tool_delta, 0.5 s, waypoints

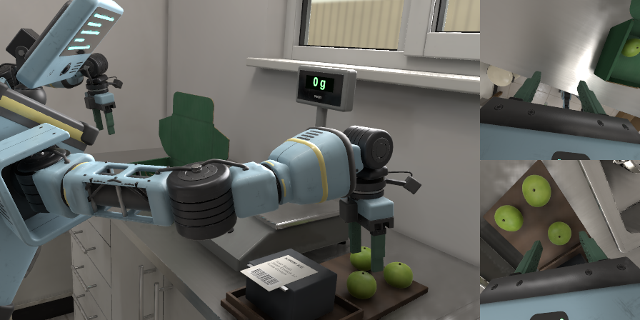R 256 368 765, 13 99 0, 24 -3 -97, 69. L -430 293 1456, 12 99 12, 69 0 -73, 69. Base. Camera 464, 1 25 97, 100 -5 0

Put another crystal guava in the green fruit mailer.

R492498561500500500500 L500500500
